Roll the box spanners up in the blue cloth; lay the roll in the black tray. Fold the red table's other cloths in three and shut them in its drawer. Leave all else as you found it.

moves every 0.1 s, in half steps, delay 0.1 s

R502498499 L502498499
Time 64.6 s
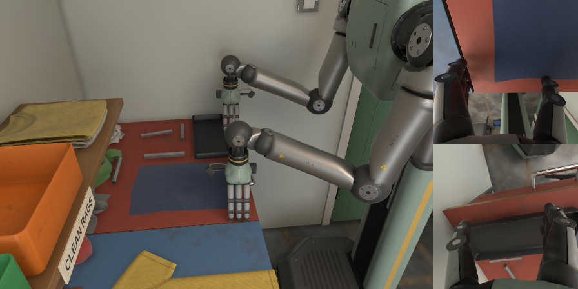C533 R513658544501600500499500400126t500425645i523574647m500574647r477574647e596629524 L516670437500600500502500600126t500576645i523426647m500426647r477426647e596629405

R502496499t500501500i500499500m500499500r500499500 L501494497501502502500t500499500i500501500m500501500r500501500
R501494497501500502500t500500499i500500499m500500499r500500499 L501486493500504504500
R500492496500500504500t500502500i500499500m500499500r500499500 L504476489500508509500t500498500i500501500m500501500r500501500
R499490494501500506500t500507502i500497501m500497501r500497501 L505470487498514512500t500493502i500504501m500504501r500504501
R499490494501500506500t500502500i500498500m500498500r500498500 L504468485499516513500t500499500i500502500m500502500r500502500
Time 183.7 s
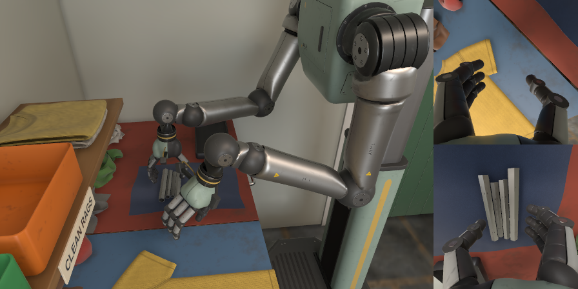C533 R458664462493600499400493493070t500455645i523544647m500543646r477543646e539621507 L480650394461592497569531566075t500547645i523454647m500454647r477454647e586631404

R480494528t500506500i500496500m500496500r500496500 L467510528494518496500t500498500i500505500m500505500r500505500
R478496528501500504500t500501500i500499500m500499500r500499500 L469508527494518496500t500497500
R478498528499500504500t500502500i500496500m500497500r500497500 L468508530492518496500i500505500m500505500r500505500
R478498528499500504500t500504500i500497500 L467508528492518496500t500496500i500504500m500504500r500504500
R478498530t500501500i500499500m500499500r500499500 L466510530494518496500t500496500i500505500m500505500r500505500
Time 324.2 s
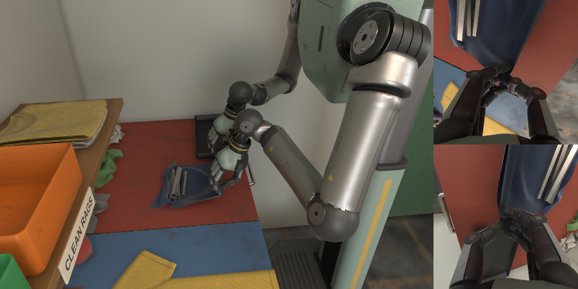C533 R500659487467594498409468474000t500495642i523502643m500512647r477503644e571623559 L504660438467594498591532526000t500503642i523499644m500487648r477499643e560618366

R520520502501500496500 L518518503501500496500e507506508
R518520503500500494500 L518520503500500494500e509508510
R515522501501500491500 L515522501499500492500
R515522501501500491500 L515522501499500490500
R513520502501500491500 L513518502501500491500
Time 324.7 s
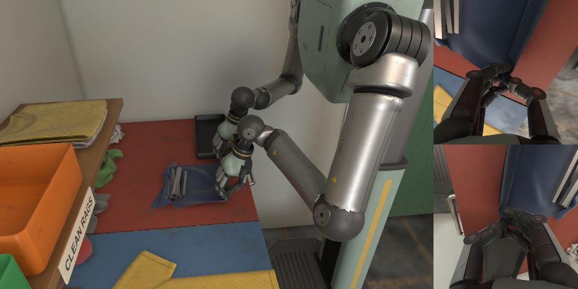C533 R504665487472596498408473473000t500495642i523502643m500512647r477503644e575624557 L508665439472596498593528526000t500503642i523499644m500487648r477499643e563620368

R513518502501500491500 L513518500501500491500
R511514501500500494500 L513516500500500494500
R508512499501500496500 L509510501499500496500
R504506501 L504506501
hold
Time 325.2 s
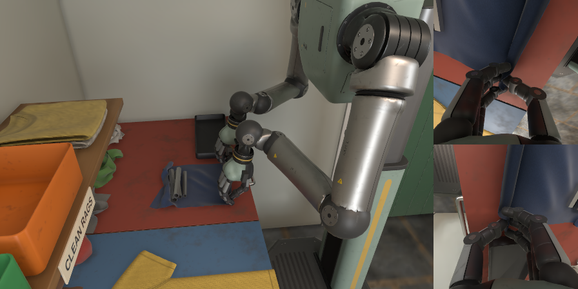C533 R507669487479598499406479473000t500495642i523502643m500512647r477503644e579626553 L511670439479598498594521526000t500503642i523499644m500486648r477499643e568623372

hold
hold
Rt500509495m500489496r500498499 Lt500493496m500514495
Rt500503499i500503502m500493498r500502501 L502496499t500499500i500496501m500509497r500496502
Rt500495502i500507503m500497499r500506502 Lt500507502i500492502m500504498r500492503
Rt500493503i500509503m500499500r500507502 Lt500510503i500491503m500502499r500491503
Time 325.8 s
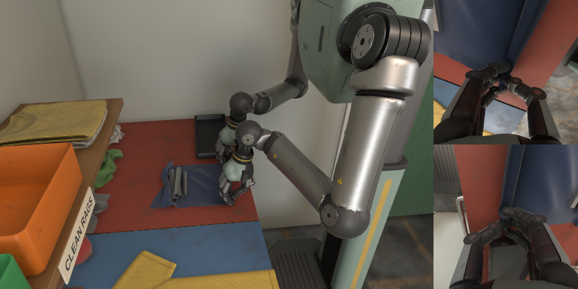C533 R507670487479598499406480473000t500494642i523503644m500512647r477504645e579626553 L511670439479598498594521526000t500503642i523497644m500487648r477497644e568623372

Rt500492503r500507502 Lt500510503i500493502m500503498r500491502
Rr500504501 Lt500508502r500495501
R502498499t500495501i500504501m500503500r500504501 Li500496500m500498499r500496500
Rt500497500i500503500r500503500 L504498499t500504500i500496500m500497500r500497500
R503496501 Lt500502500
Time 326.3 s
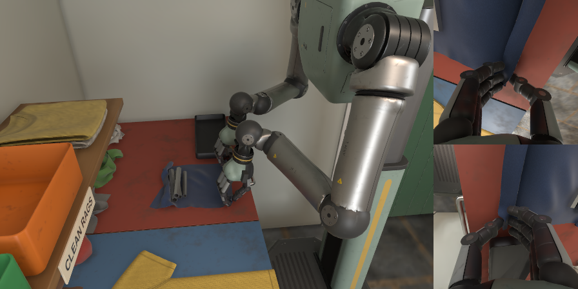C533 R507670487479598499406480473008t500486645i523512647m500512647r477512647e579626553 L511670439479598498594521526008t500514645i523489646m500489646r477488646e568623372

L503498501
Rt500498500i500502500m500502500r500502500 Lt500503500i500497500m500496500r500497500
R504498499t500497500i500504500m500504500r500503500 Lt500503500i500497500r500497500
Ri500503500m500503500 L502498499
hold
